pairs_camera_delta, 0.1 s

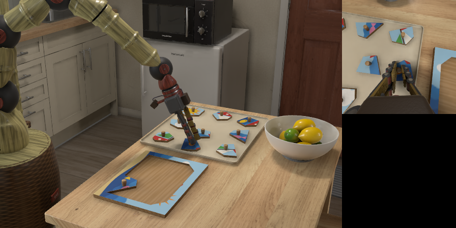R 78 86 1634, 41 88 26, -21 36 -91, 14. Base. Camera 743, 0 -92 -38

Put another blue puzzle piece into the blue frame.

position x=+0 y=-3 z=-1 rotation rx=+0.0 ry=+0.0 rz=-0.1 grip=-14 | base forward=+0 left=+0 turn_left=+0.0
